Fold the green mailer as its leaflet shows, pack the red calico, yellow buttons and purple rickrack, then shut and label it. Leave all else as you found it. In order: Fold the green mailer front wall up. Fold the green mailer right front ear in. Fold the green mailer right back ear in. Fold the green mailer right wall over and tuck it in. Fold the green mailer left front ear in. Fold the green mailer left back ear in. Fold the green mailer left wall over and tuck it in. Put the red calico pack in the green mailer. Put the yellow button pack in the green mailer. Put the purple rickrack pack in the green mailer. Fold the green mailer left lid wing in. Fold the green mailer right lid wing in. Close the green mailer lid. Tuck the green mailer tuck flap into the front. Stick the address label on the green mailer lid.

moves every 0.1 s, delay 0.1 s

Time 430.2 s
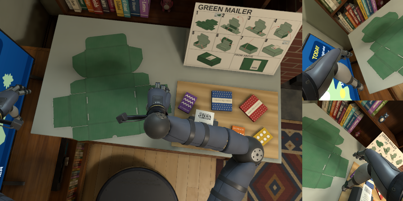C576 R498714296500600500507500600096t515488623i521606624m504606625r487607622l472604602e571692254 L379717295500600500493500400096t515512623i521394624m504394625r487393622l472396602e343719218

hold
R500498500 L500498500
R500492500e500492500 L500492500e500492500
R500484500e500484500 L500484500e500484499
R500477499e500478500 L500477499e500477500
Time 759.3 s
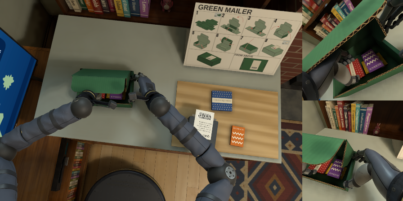C576 R475745320442582503510504599082t515498624i522595625m504596625r487596621l472597606e555713234 L441748320500600507495507400050t515485624i521421626m504421625r487420622l473419609e368710254

L496501505
R499509500t499500501i498501500 L495501507
L495501506
Rt498500501 L495501506e497495501
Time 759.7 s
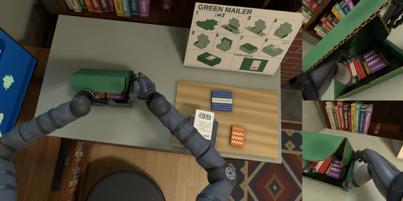C576 R475745320442581503510504599083t516497624i522595625m504596625r487596621l472597606e555713234 L440748321500600507495507400050t515485624i521421626m504421625r487420622l473419609e368710254

R499509499 L495501506
Rt497500500i497502500 L496501505
hold
hold
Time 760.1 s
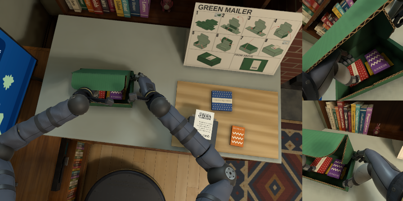C576 R475745320442581503510503599082t516498625i521595626m504596625r487596621l472597606e555713234 L438749323500600507495507400050t515485624i521421626m504421625r487420622l473419609e367708254

Rt497500499
Rt496500499
Ri497503499
L500501502
Rm500501500
hold
L500502502
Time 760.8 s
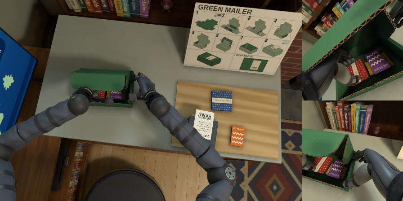C576 R475745320442581503510503599083t516497624i521595625m504596625r487596621l472597606e555713234 L438748323500600507495507400050t515485624i521421626m504421625r487420622l473419609e367708254

Rt496500499
hold
L500501502
Rt495501500m501500500 Lt500508501i500492500m500492500r500492500l500492500
L500501503499500500500t500517501i500483500m500484500r500484500l500488498
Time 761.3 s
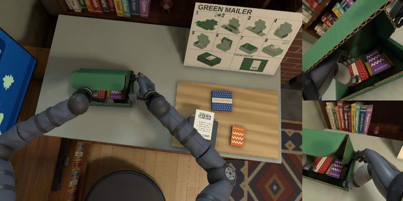C576 R475745319442581503510503599084t516497624i521596625m503596625r487596621l472597606e555713234 L438749323500600507495507400050t515485624i521421626m504421625r487420622l473419609e367708254

Rm501500501 L500502503498500500500t501523500i500480500m500477500r500479500l500483495
Ri498503500 L500502503t501518499m501477499l499486494
L500502503m501481498r500491500
Rt495501500 L499502503499501500500t500503499i500495499m501487497r500496500
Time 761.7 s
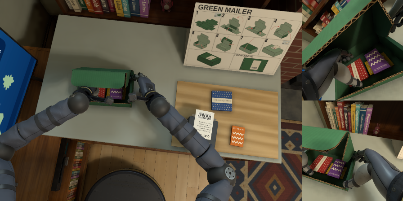C576 R475745320442581503511503599084t516497624i521597625m504596625r487596621l472597606e555713234 L438749323500600506495506400092t515507624i521401626m504401626r487400622l473402606e367708255

Rt494501500i498501499 L499503503
Ri498500499m502499500 L500504503499500500500
Rt494500500 L500505503m500498499
L500506503498500500500m500501500
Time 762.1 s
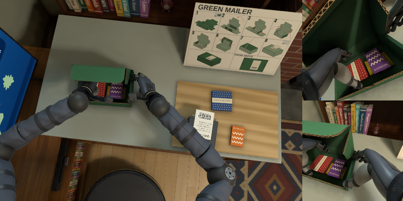C576 R475745320442581503511504599084t516498624i521597625m504597626r487596621l472597606e555713234 L438750324500600505495505400096t515510624i521396625m505389624r487396622l472397603e367709255

L499507502m499502500
Ri498499500 L499508502m499503501
Rt493500500 L500509502498500501500m499503501
Rm501499500 L500509503m500503501
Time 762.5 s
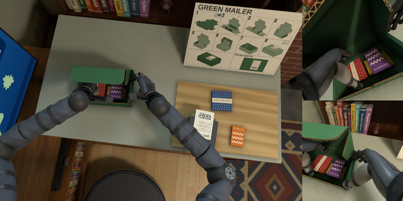C576 R475745320442581503511504599084t516498625i521597625m504596625r487596621l472597606e555713234 L438752324500600504495504400096t515510623i521396625m504391624r487396622l472397603e368709254

Ri497498501 L500508503m500503500
L499509502499500500500m500502500
L500510501
Rt493500499 L500511502498500500500
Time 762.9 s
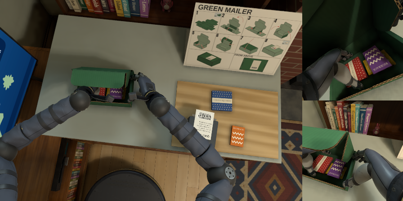C576 R475745320442581503511504599083t516498625i521597625m504596625r487596621l472597606e555713234 L438756325500600502495502400096t515510623i521396625m504395625r487396622l472397603e369710254

L500511502
L499511502
Rt492501499 L499509502499500500500
Ri498498500 L500505502
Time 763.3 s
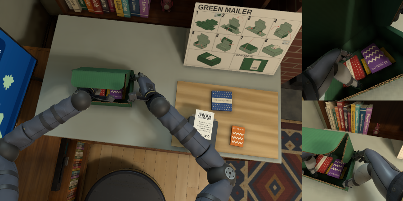C576 R475745320442581503511504599084t516498625i521597626m504596625r487596621l472597606e555713234 L438760325500600501495501400096t515510623i521396625m504395625r487396622l472397603e370712254

Rt492501498
hold
Ri498497500 L500501501
Lt500489501i500508501m500509501r500508500l500506503
